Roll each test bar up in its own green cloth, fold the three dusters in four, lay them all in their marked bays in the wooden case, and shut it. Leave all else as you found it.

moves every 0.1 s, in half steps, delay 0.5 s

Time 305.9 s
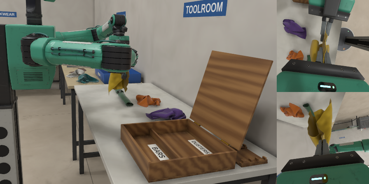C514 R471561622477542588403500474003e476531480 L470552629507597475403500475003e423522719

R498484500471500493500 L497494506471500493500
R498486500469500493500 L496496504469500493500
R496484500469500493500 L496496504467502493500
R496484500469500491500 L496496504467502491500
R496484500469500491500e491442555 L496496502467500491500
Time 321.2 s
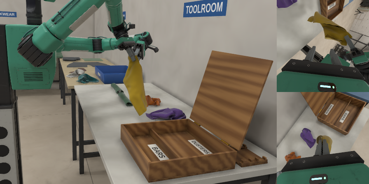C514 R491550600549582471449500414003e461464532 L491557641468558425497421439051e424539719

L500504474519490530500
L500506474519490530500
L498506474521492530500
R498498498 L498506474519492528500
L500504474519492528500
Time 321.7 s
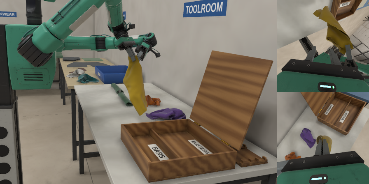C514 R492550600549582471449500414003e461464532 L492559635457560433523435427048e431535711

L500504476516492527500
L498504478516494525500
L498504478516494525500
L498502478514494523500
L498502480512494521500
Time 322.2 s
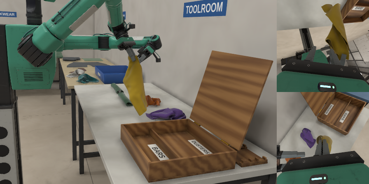C514 R492550600549582471449500414003e461464532 L492561629445558440544459420048e438533702

L499502484512494519500
L499502486512496517500
L497500488509496513500
L497500490507496509500
L497500494
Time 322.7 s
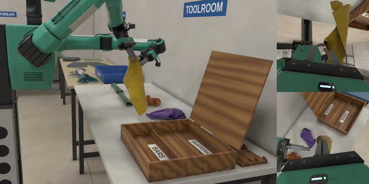C514 R492550600549582471449500414003e460464532 L492562623435552444556483419048e443533693

L498498498500500502500
hold
hold
hold
hold
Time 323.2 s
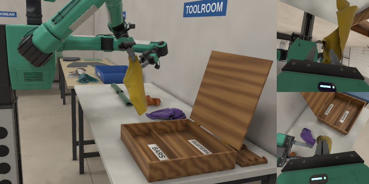C514 R492550600549582471449500414003e460464532 L493563619431547446561499421048e445533688

L496498500
hold
L496498500
L496498500
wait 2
L491502493
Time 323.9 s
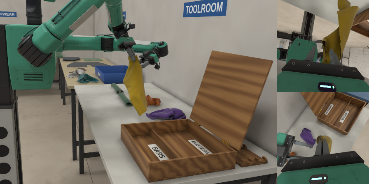C514 R492550600549582471449500414003e461464532 L493563619430547446561500421048e445533687

L487508485
L482512480
L480512478500500500497
L474516474
L468518475e499506506
L468518477
L474514482
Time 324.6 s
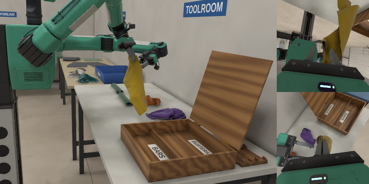C514 R492550600549582471449500414003e461464532 L491564618430547446561500421048e445534688

L483508489
hold
hold
L498498500500500500490
hold
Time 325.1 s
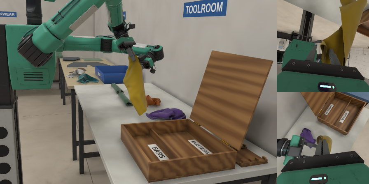C514 R492550600549582471449500414003e461464532 L485569612430547446561500421045e444535691

hold
hold
L498498498500500500492
hold
hold
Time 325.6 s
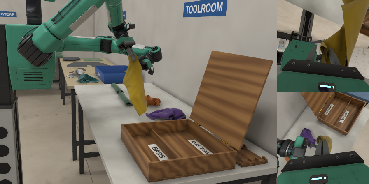C514 R492550600549582471449500414003e461464532 L483570611430547446561500421039e443536692

L498498500500500500491
hold
hold
L496498498500500498491
hold
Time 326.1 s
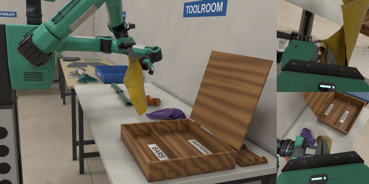C514 R492550600549582471449500414003e461464532 L483570610430547446561500421027e444536691

L498498500
hold
hold
L496498498500500500495
hold
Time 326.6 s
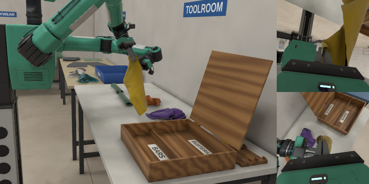C514 R492550600549582471449500414003e461464532 L483570610430547446561500421008e444536691

hold
hold
L498500500
hold
R496498500500502500500 L496498502
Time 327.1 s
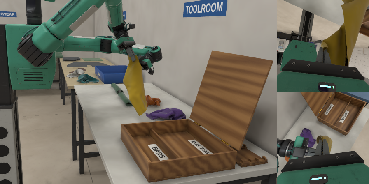C514 R492550600549582471449500414003e461464532 L483570610430547446561499421003e443536692

R494498501502508502500 L497496506502500500500
R490498503504514504500 L495496510
R488500505507520505500 L493498513502502498500
R489500507509522505500 L493498515
R489500507509524507500 L493496517502502498500
R485500507509526507500 L494496519502502498500
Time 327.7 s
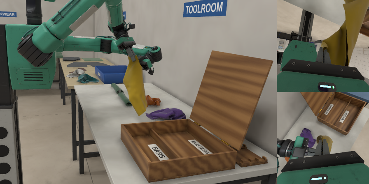C514 R492550600549582471449500414003e461464532 L483570611430547446561499421003e443536692

R485500507509528507500e505508510 L494496521502502498500
R485498507509530507500e505506510 L492496521502502498500
R483498508511530509500e507508507 L492494521502502498500
R483500510511530509500 L494494521502502498500
R483500510511530509500 L494496521502504496500
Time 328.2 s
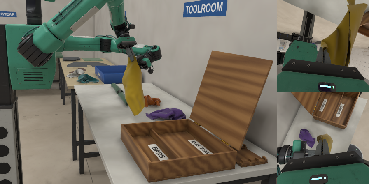C514 R489550602539586468434502425003e462466533 L482569614430548447560500420003e442535694

R483500510511530509500 L494496519502504496500
R483498508511530509500 L494496519502502498500
R483498508511530507500e504506502 L492496519504502498500
R481500510510530503500 L494496519504502496500
R481498510510528501500 L494496519504504496500
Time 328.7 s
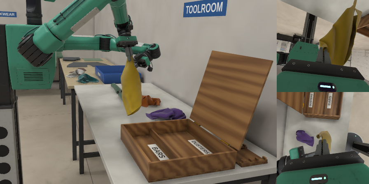C514 R486551604523592468416502446003e463467535 L481568620430550449559500419003e440534698

R481498510512528499500 L494496519502504496500
R481500510514530499500 L496494518502502496500
R481500510514532499500e497496494 L496494518504502496500
R479498510512532501500e495494494 L496494520503502494500
R479498510512530499500e495494494 L494494519503502494500
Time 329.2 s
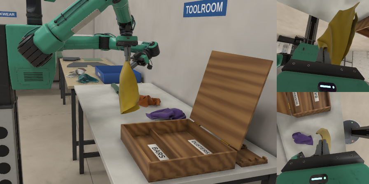C514 R481551607509596472404500471003e464468535 L480567625431554452557500418003e439532701

R477500510512530499500e495496492 L496494518503502494500
R477500510512530499500e495494492 L496496518505504493500
R477500510512530501500e495494492 L498494518505504493500
R477500510514530501500e493492493 L497494516503504494500
R477500510512530499500 L497494516503504494500
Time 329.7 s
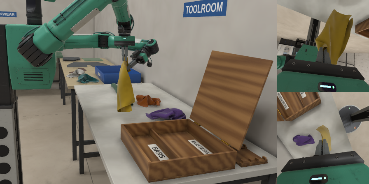C514 R477552611503598482400503499003e463467533 L479566630432558455555500417003e437529703

R475500510512530499500 L497494514505504491500
R475500510510528499500 L497492514505504491500
R475500510508528497500 L497492512505504491500
R475500510506530495500 L497492510505504490500
R473500512506530495500e476478518 L495492509507504487500
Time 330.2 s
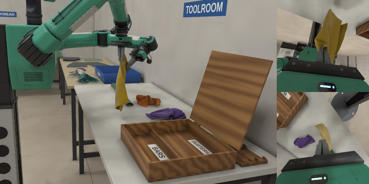C514 R471553615500600494404502527003e461465532 L478565634434563459553500415003e435527706

R473500512506530495500e472476521 L493490509507506487500
R471500513506532495500e472476523 L493490507507506485500
R471500513506530495500e478482522 L492490505507506485500
R473502512506528495500e490492519 L492490505509508483500
R473502512504528496500e495498516 L492490505509508483500
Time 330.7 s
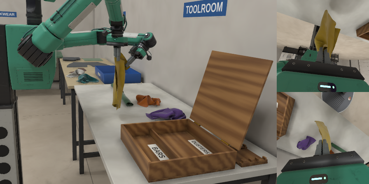C514 R466554619502600502415501552003e457461533 L478563637438570464550499413003e433523708

R473502514504526496500 L492490503509506485500
R473502514504524496500 L492490503509506485500
R475502512504522498500 L490490503509508483500
R475500512504520498500 L490490503507506483500
R477502512504516498500 L490492505507506483500
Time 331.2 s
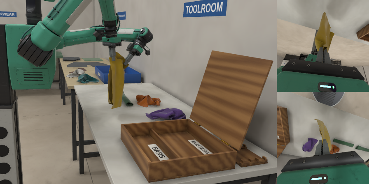C514 R460554623507600506433501574003e450455538 L476561639446579472545499410003e431518710

R479502512502514498500 L490492505507506483500
R477504512500514498500 L490494503506506481500
R477504512500514498500e492502525 L490494503506504479500
R479502512502512498500e502506520 L488492505508504479500e483478512
R481502512502512498500e502506518 L490492503508506481500
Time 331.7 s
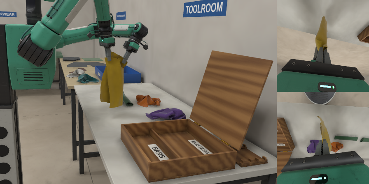C514 R454555628512599507450500587003e445452544 L474559640457588481539500408003e428513712

R483502510502510498500 L492494501507506483500
R485502509500508500500 L492494501505504486500
R487500507500508500500 L492494501503504488500
R488500503 L494496501503502492500
hold
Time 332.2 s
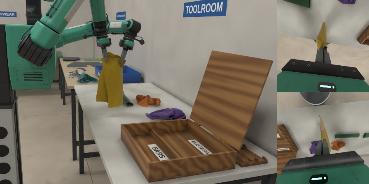C514 R449556632515599506462500593003e441450550 L471558642472595489534499406003e423509716

R498500496
hold
hold
hold
hold
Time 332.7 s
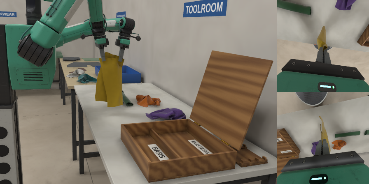C514 R446556635516599505469500595003e438450554 L469557643483598494531500405003e420506718

hold
hold
hold
hold
hold
hold
